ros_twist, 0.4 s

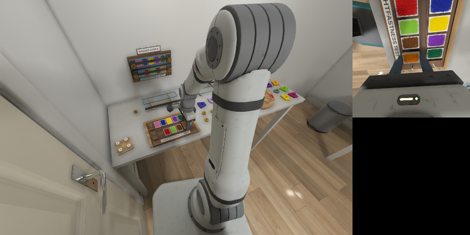R 449 17 864, 1 0 -100, 97 23 1, 45. Base. Camera 1 138 1444, 65 -10 -75, -15 -99 0

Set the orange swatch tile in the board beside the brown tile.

twist: {linear: {x: 0.000, y: 0.002, z: -0.013}, angular: {x: 0.00, y: 0.00, z: 0.00}}
gripper: {position: 0.039}
cmd_vel: {linear: {x: 0.000, y: 0.000}, angular: {z: 0.000}}
